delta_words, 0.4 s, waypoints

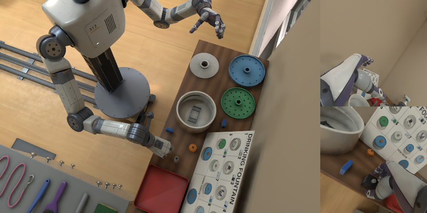R -26 1142 201, 0 100 0, 94 0 -35, 32, tips 15 14 124, 15 80 125, 6 43 74, -10 40 66, -21 39 60. L 154 823 622, -45 -5 -89, -82 42 39, 96, tips 15 12 123, 21 -106 124, 4 -106 125, -13 -107 122, -28 -104 102. Base. Camera 1177, -3 94 34, 100 4 0

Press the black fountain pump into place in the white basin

R right 0 close 28t500514499i501486499m500500499r500500499l500500498 B500500500
